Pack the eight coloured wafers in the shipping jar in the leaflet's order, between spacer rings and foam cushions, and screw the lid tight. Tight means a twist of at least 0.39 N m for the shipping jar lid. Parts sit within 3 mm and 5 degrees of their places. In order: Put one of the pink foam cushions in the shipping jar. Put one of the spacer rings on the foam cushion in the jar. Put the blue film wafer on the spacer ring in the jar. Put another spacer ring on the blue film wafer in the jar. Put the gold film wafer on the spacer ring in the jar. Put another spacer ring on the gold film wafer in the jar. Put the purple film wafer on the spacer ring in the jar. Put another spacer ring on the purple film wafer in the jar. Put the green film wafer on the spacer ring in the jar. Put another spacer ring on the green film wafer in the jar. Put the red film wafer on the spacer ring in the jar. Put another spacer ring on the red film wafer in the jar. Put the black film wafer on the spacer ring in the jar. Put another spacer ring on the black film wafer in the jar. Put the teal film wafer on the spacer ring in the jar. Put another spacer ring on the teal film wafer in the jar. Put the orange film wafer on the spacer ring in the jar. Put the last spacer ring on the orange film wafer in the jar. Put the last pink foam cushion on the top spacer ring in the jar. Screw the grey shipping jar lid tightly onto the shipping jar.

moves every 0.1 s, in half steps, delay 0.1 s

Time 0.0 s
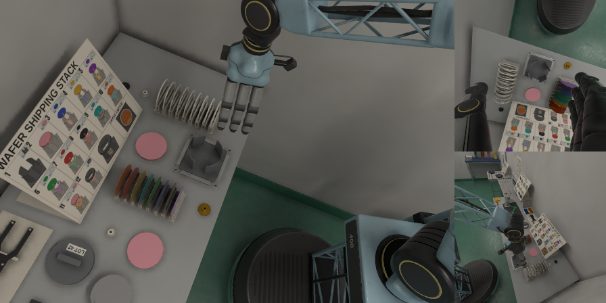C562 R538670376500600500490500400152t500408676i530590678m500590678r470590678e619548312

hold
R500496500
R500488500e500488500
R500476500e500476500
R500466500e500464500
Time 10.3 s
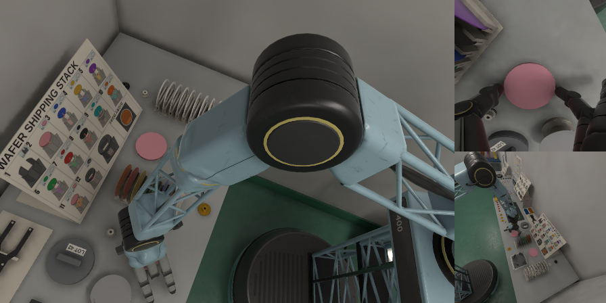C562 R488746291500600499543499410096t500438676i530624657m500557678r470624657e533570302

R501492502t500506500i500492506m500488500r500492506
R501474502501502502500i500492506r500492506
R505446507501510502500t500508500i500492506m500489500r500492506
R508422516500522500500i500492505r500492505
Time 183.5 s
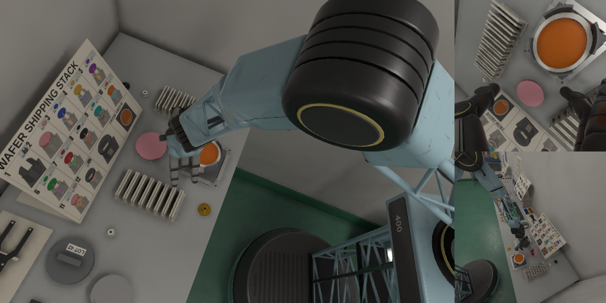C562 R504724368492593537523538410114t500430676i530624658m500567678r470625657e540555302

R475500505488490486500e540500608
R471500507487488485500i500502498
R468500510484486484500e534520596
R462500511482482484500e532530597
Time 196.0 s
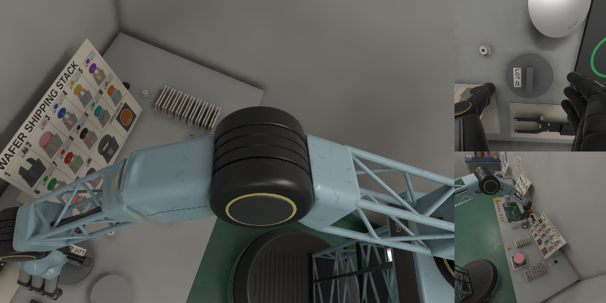C562 R438733283501600500467501406131t500422676i530576678m500576679r470576679e525588290

hold
hold
hold
R503502501
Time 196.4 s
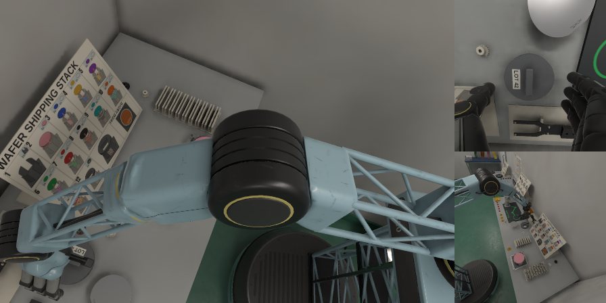C562 R438735283501600500467501406131t500422676i530576678m500576679r470576679e525589290

R507508500
R507516500
R503522501
R500528500
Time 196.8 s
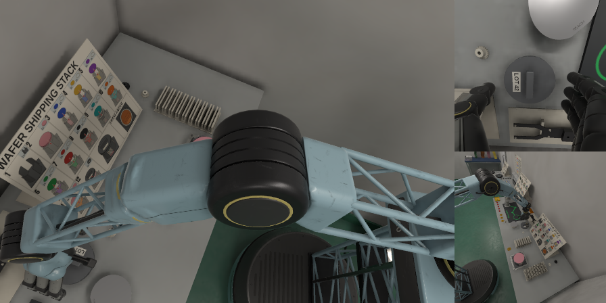C562 R439737283501600500467501406131t500422676i530576678m500576679r470576679e525590290

R500532500
R500530500
R500524500
R501518502
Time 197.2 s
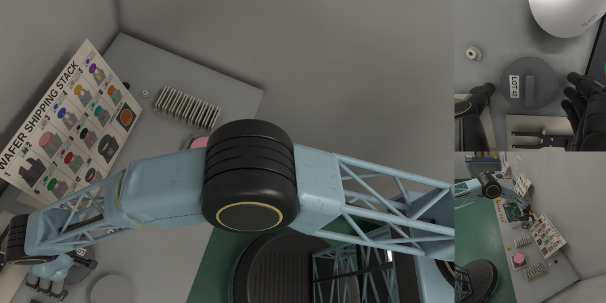C562 R439743283501600500467501406131t500422676i530576678m500576679r470576679e524595290

R500512500
R500506500
hold
hold
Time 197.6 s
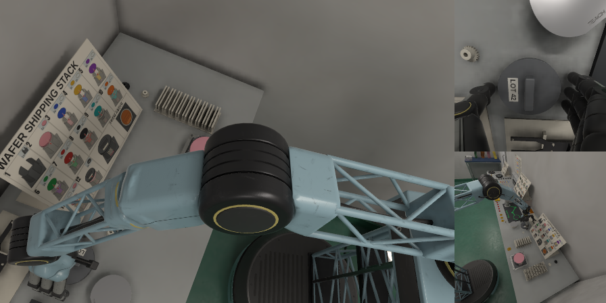C562 R439746283501600500467501406131t500422676i530576678m500576679r470576679e523597290

hold
Rt500504500i500497500m500498500r500498500
Rt500508500i500494500m500494500r500494500
Rt500511500i500491500m500491500r500491500
Rt500510500i500489500m500490500r500489500
Ri500489500m500489500r500489500
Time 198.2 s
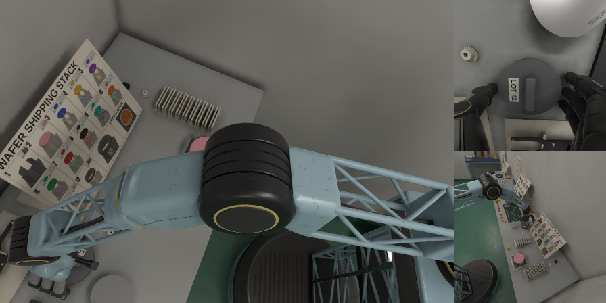C562 R439746283501600500467501406116t500430676i530569678m500569678r470569678e523597290

Rt500493500i500489500m500502500r500489500
Rt500493500i500489500r500489500
Rt500499500i500501500m500499500r500501500
Rt500512501i500502500m500494500r500500499
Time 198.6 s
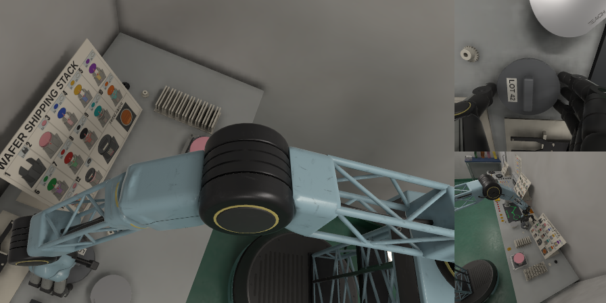C562 R439746283501600500467501406122t500425676i530557678m500570678r470556678e523597290

Rt500522501i500499500m500490500r500497500
Rt500523501i500490500m500489501r500491500
Rt500519501i500488500m500488501r500489500
R500492500t500522500i500484500m500484501r500485500
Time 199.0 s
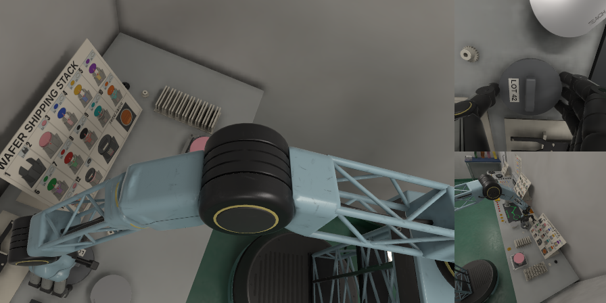C562 R439746283501600500467501406112t500431676i530560678m500567678r470559678e523597290

R500478500
R502454503r500487500
R508428509i500487499m500486500
R520410518
